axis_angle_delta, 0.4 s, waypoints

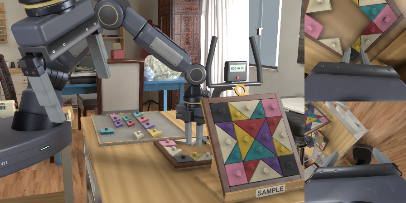R 603 -237 1125, 0 39 -92, 4 -92 -39, 110. L 548 348 868, 0 1 -100, 98 -20 0, 28. Base. Camera 919 -591 1197, -48 86 -19, 87 49 -1

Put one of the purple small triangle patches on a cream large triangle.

right position: 0.0 0.0 0.0
left position: -13.3 6.6 1.3; rotation: -0.61 0.38 0.69 0.7
base: 0.0 0.0 0.0
